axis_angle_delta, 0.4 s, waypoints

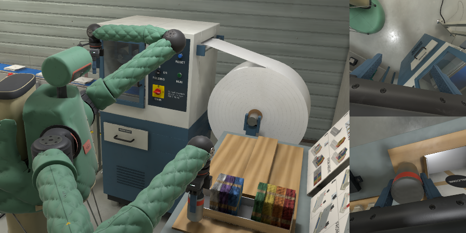R 581 -352 97, -1 0 -100, 38 92 0, 55. L 81 646 285, 0 0 -100, 0 100 0, 110. Base. Camera 452 -1373 837, 4 92 -38, 100 -3 4

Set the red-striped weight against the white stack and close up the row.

right position: 1.4 5.8 4.2; rotation: -0.32 -0.92 0.24 0.3; gripper: 4.5
left position: -0.1 0.1 -0.1; rotation: -0.73 -0.68 -0.07 0.1
base: 0.0 0.0 0.0
